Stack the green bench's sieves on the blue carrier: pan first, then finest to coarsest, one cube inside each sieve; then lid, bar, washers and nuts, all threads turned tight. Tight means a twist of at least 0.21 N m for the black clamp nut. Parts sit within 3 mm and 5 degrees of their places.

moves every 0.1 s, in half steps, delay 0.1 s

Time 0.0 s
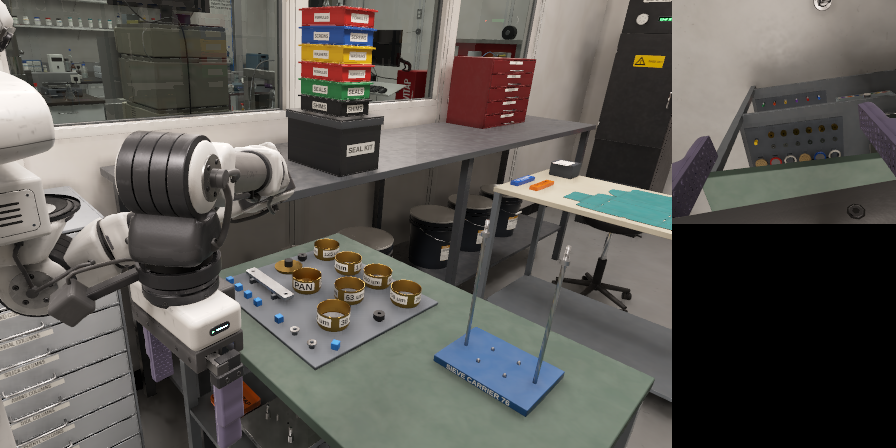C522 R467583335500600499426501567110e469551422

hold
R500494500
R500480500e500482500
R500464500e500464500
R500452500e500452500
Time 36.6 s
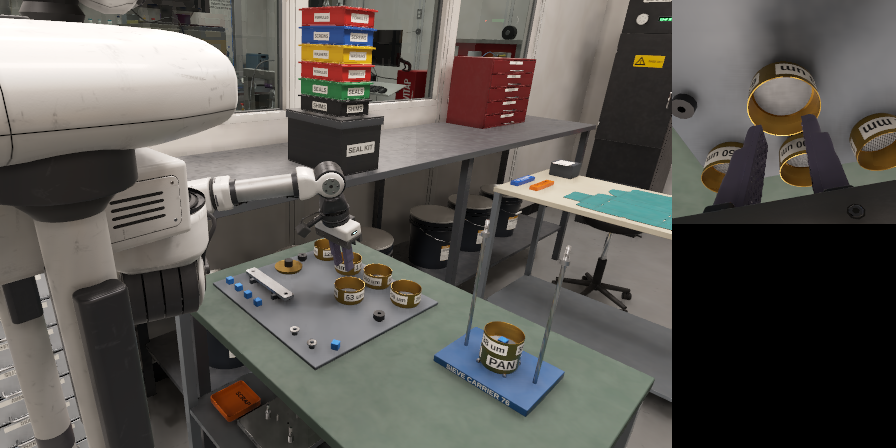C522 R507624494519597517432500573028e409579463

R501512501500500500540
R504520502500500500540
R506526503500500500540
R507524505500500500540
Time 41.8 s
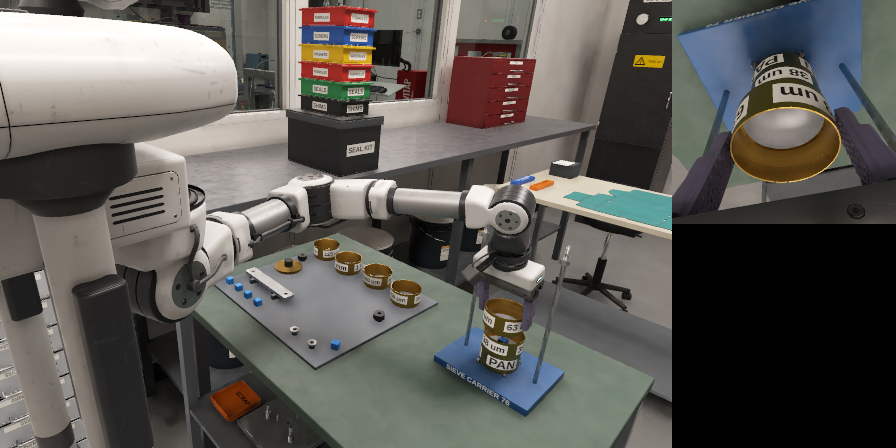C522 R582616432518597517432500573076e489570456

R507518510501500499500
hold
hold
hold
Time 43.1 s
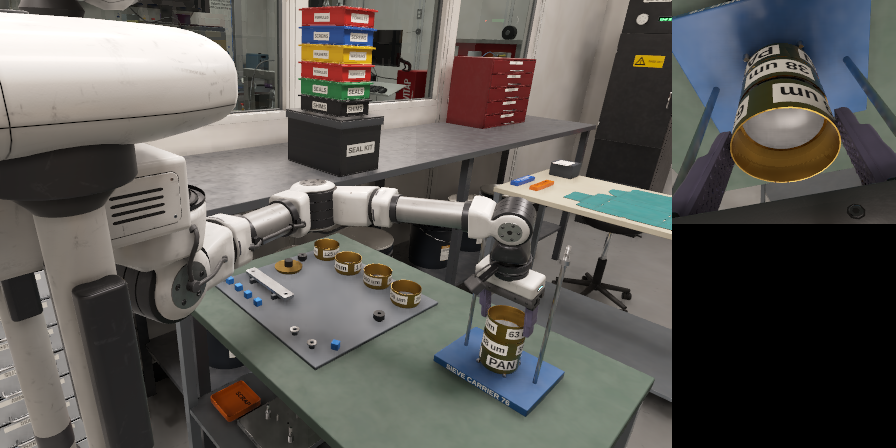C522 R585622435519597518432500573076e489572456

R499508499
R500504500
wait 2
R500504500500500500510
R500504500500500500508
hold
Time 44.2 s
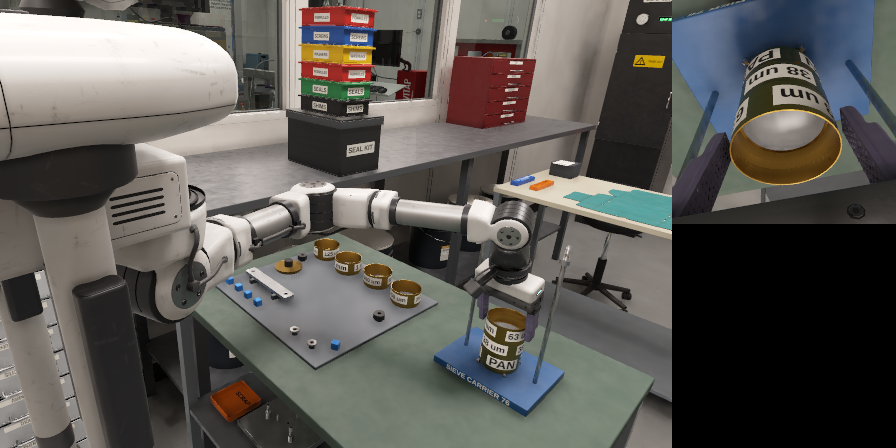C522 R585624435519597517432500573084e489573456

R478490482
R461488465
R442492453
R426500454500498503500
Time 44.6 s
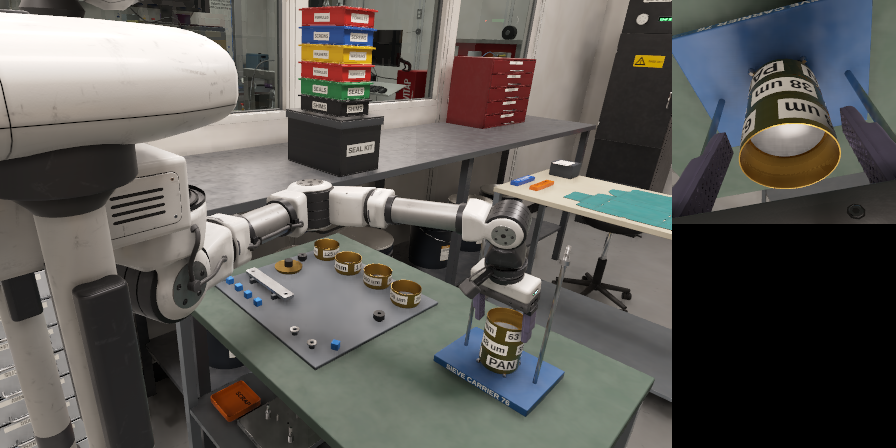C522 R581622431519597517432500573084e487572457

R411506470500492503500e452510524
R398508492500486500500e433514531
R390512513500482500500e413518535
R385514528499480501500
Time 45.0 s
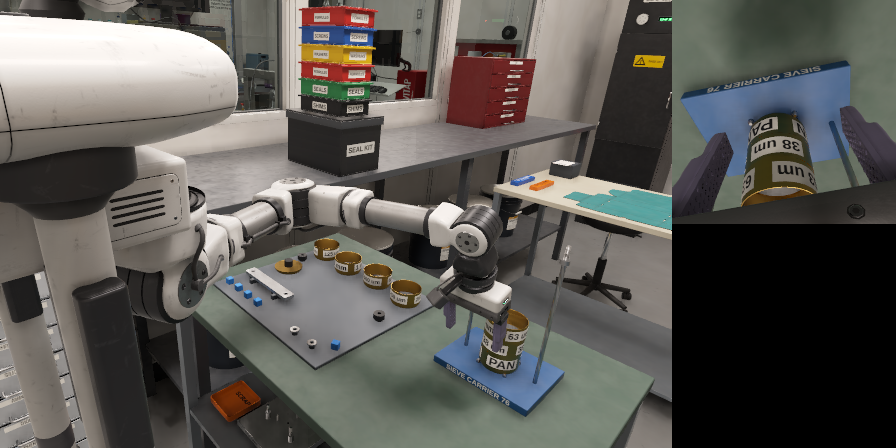C522 R563622424518597519428500570084e477574462

R385516534499480501500
R386516535500480503500
R386514535500478503500e393514516
R386514538499478501500e383514508
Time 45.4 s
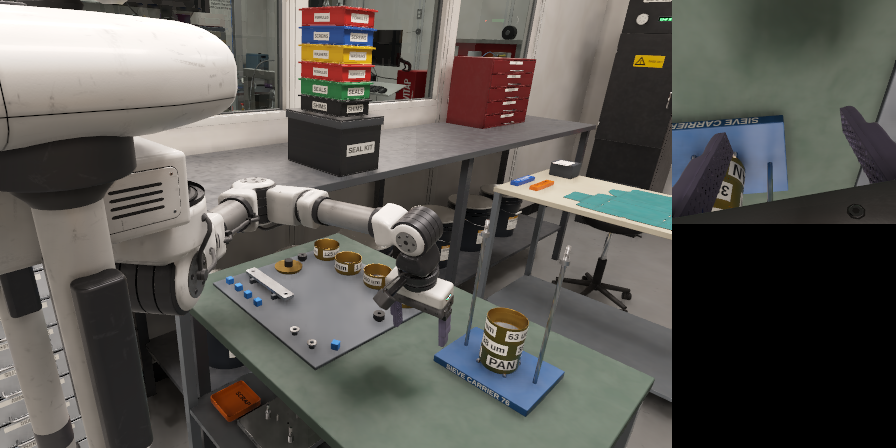C522 R540625430516597521419500559084e456576468

R386514538500478500500e378518499
R388512537501480501500
R392516536500480503500
R405520535499482501500
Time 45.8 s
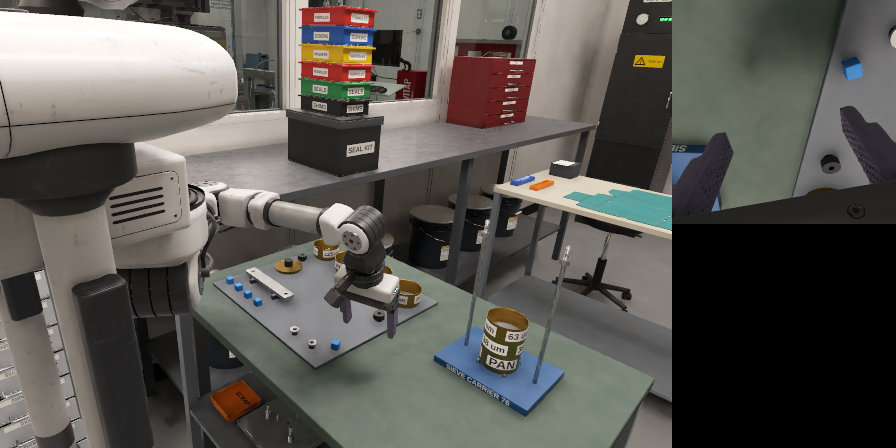C522 R516628437513596523411500546084e431579468

R435526526499486501500
R464526517
R485516508
R496506504
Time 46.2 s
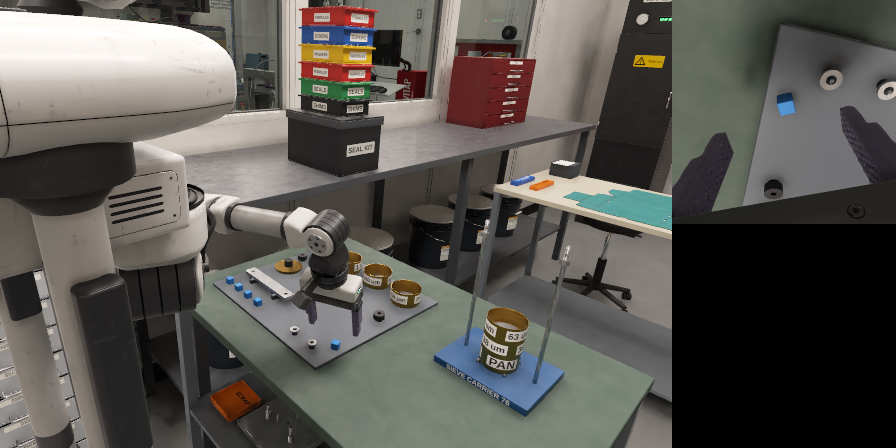C522 R502632443510597524407500538084e413581464

Re504510499
hold
hold
R503508503500498500460e504512502
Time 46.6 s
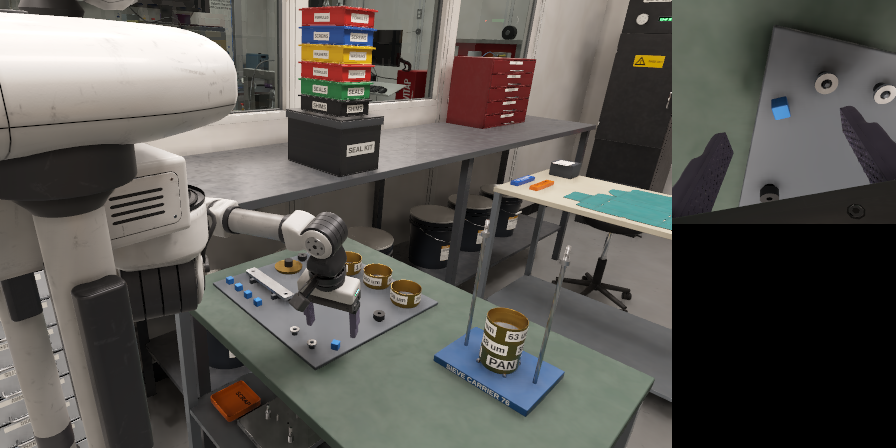C522 R501633443509597524407500538084e412582463

R505520506500498500460
R507526507500500500460
R505524506501500499460
R504524504500500500463
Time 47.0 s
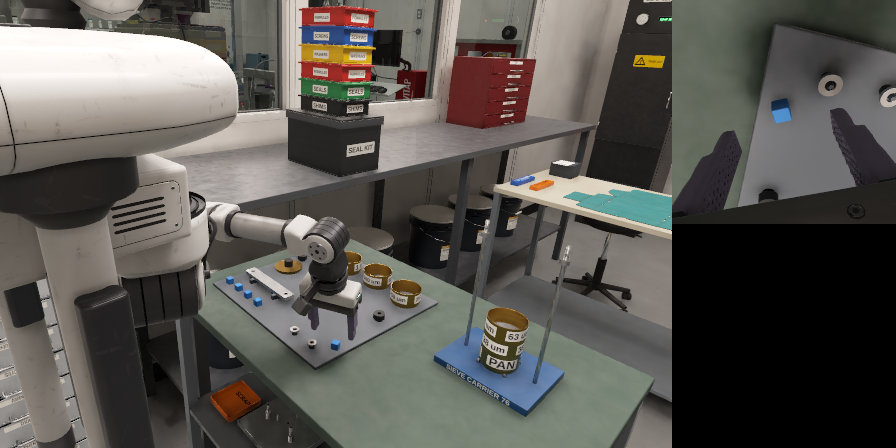C522 R502636444509597524407500537063e413585464

R504524504
R505526506
R504526507
R503524506
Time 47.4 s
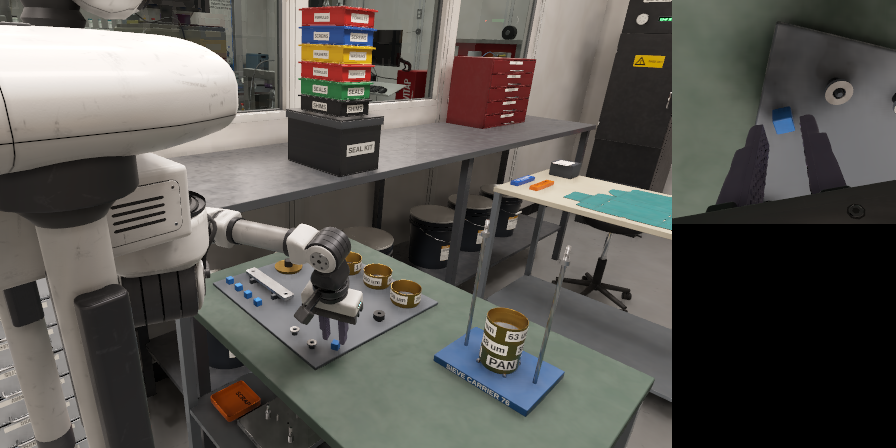C522 R503642445509597524407500537026e413587463

R501522504
R500514503
hold
hold
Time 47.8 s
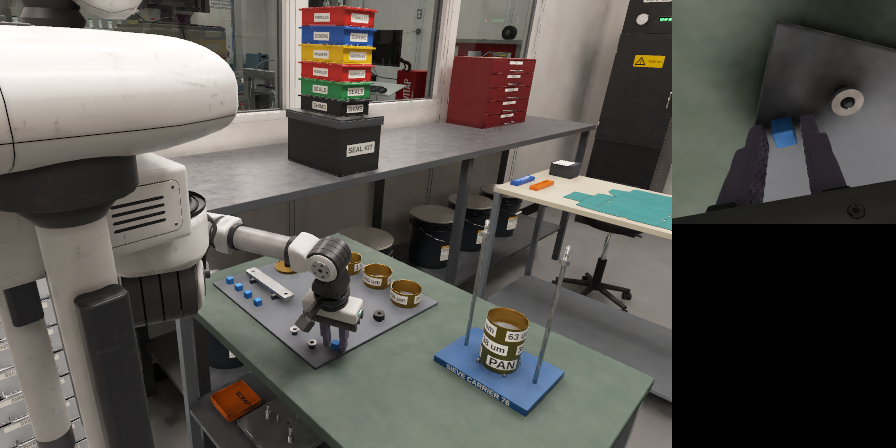C522 R503646446509597524407500537026e413588463

R500500500
R500500500500500500486
hold
hold
hold
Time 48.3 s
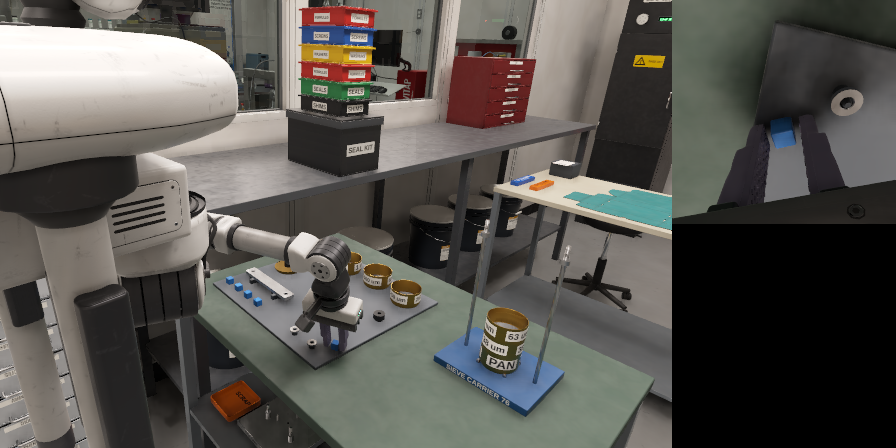C522 R503646447509597524407500537018e413588463

R500496500
R501472501e499496501
R503448500
R512436495500502500500
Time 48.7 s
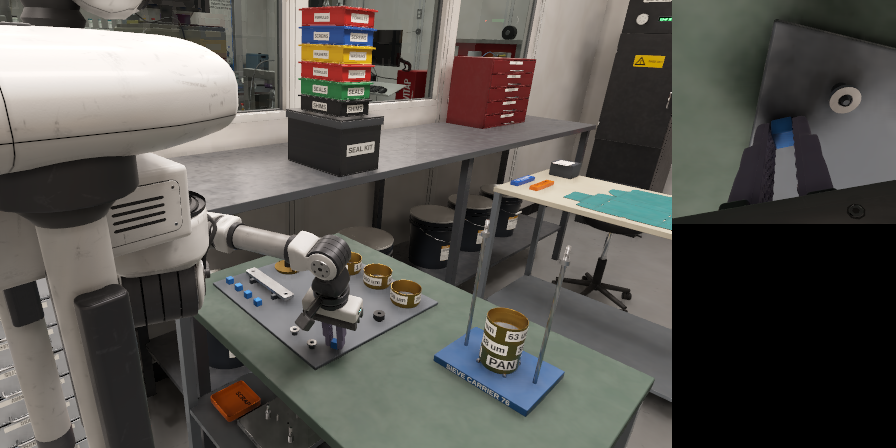C522 R503644447509597524407500537015e413588463

R525438491500504500500
R553450484500510500500
R578462479500514500500
R596468472500518500500e609486520
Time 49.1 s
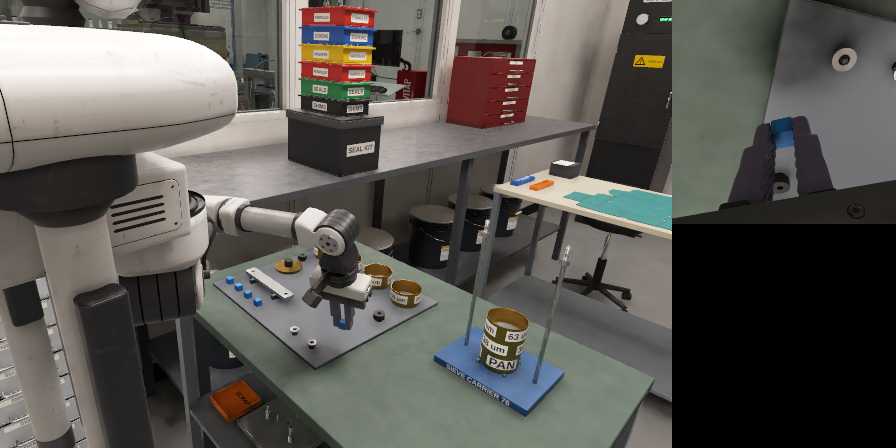C522 R509631445510597523408500540015e420582466

R604468469501518499500e618486512
R607468466501518499500e616482506
R609468466501520499500e613478497
R609468466499520499500e607480490
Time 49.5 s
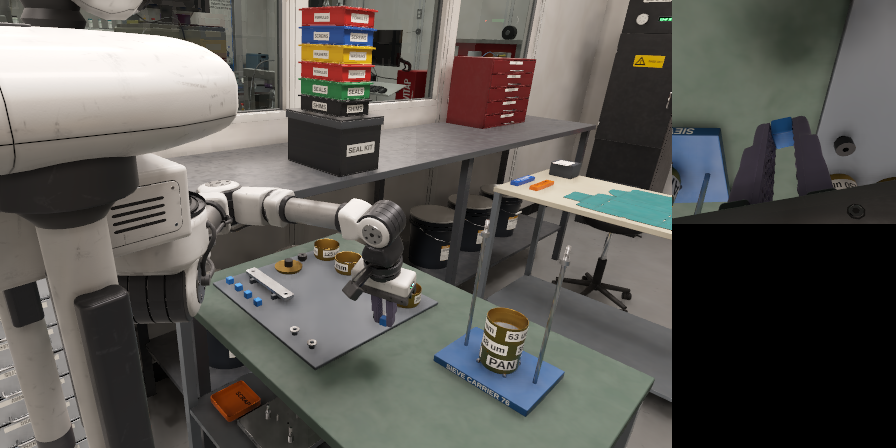C522 R530625439513597522414499551015e444578469

R608468467499520499500e604476484
R608470467500520497500e602476476
R608468467501520499500e598478471
R608466470501518499500e595480465
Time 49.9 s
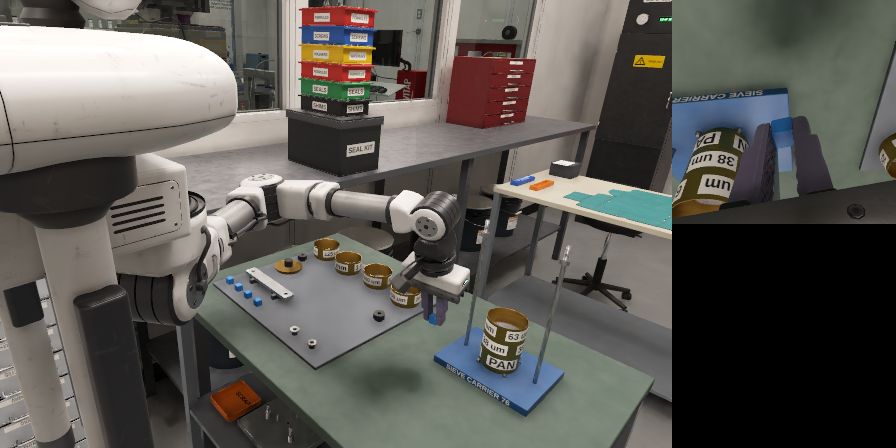C522 R552618432516597520423500563015e466573466

R606474477500516497500
R596484499500512497500
R581496521500508497500
R565508536
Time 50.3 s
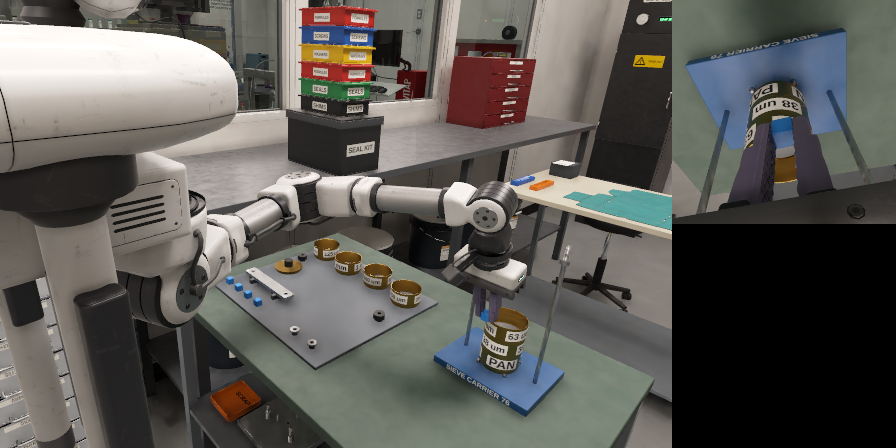C522 R574613428518597518430500572015e484569459

R550518541501502499500
R531532531
R516544518
R504544507
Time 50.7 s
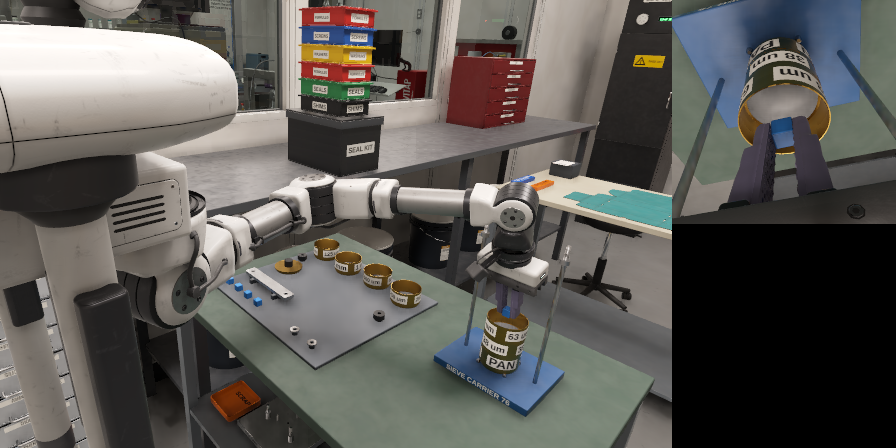C522 R585616434519597518432500573015e490570456

R500536503
R499526501
R499520501
R500512500
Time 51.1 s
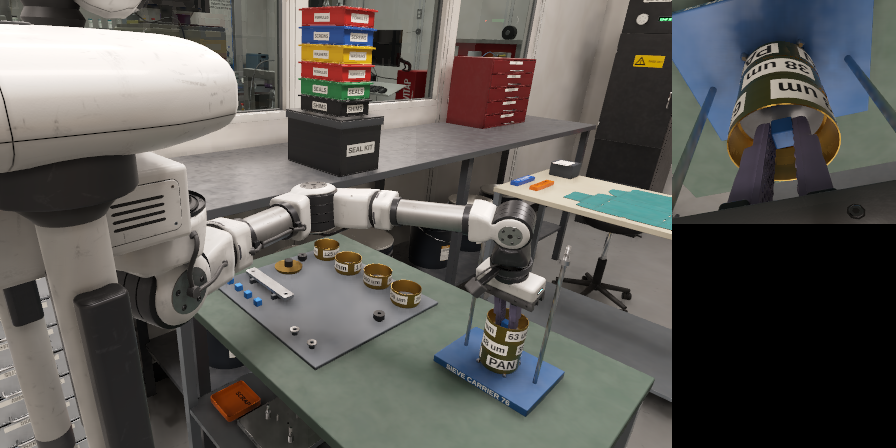C522 R585624435519597518432500573015e490574456

hold
hold
R500502500499500501513
hold
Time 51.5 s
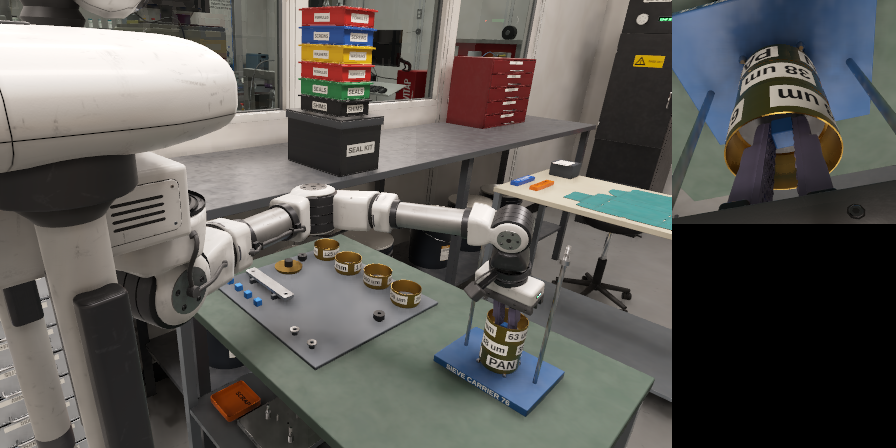C522 R585625435519597518432500573015e490574456

hold
hold
hold
hold
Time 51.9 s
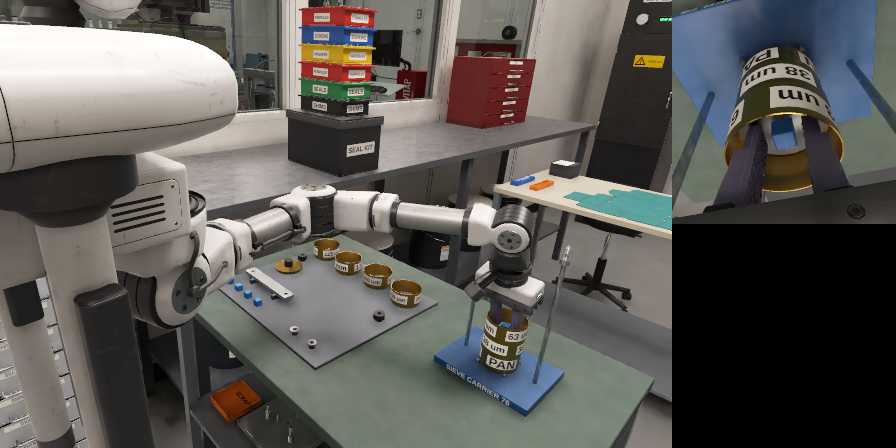C522 R585626435518597518432500573028e490574456

R500486500
R500462500
R497446497e501482499
R490446492e500484500
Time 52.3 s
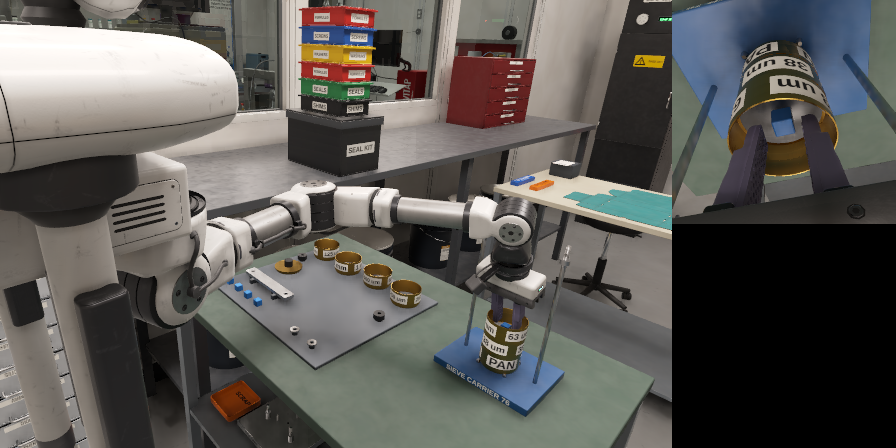C522 R585620435519597518432500573028e490573456

R480462481e493486504
R462478467
R444496465
R429500478500498500500
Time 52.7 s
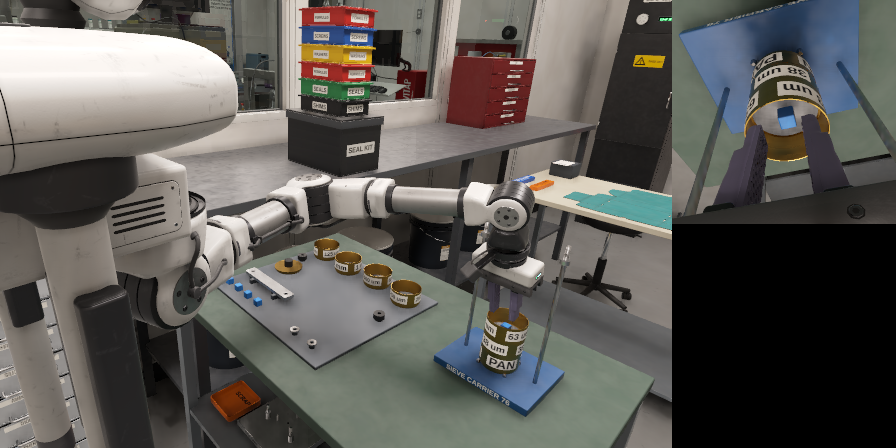C522 R580614430519597518432500573028e488570457

R418504501500494500500
R409506531499490501500
R409508558499490501500
R417508578499490501500e401516533
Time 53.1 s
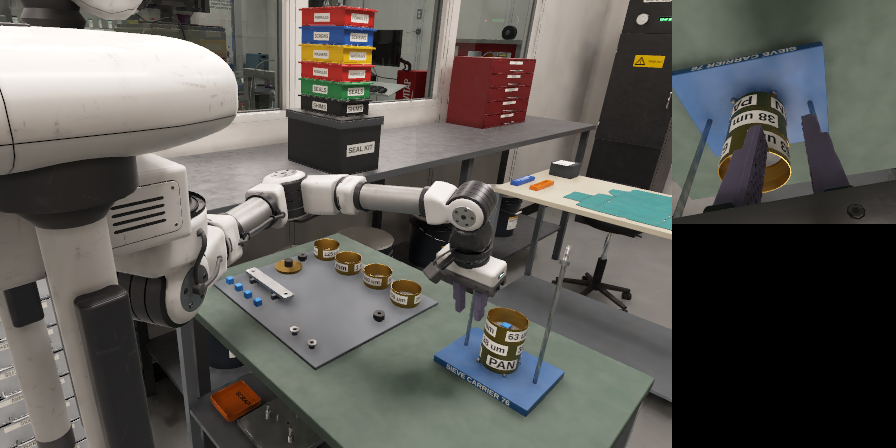C522 R563614432518597518428500570028e476570463

R427506593500488500500e407518525
R438506599501488501500
R444506602500488503500
R446504605499488501500
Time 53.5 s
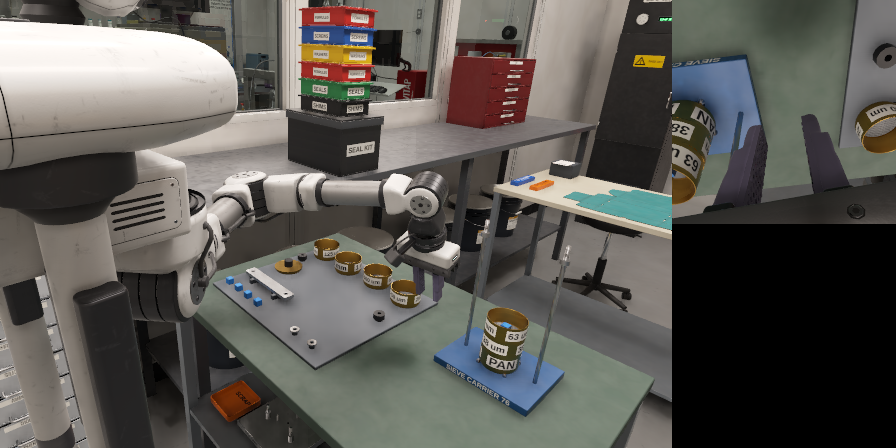C522 R548615451517597520423500564028e456573468

R446504605500488500500
R447504602500490500500e432508502
R447506602500490500500e439510498
R446504605500488500500e444508497
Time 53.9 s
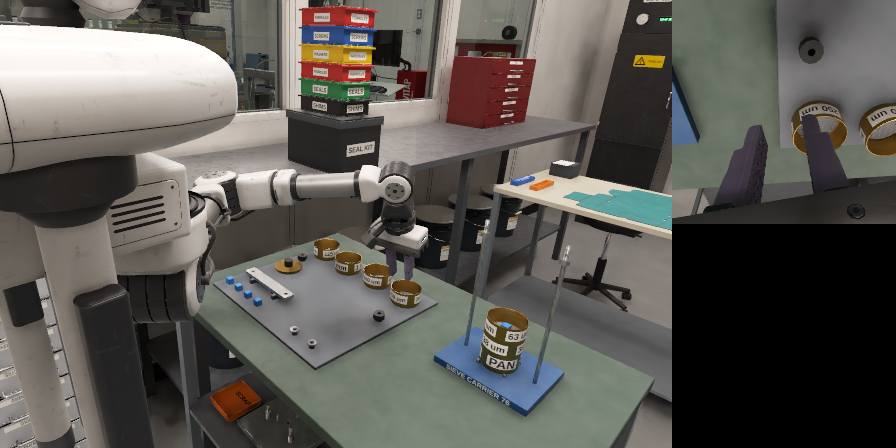C522 R536616473515597520418500558028e440574469

R446502605503488500500e451504496
R447506602501490501500
R448504604500490500500
R446504605500488500500
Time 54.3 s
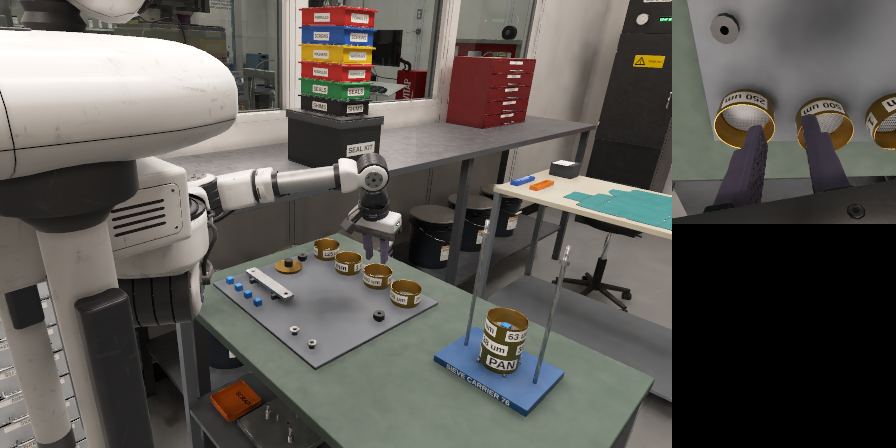C522 R525617494513597522414500551028e430575468

R447504602501488499500
R447504602501488499500
R445504603503488500500
R446504605501490501500
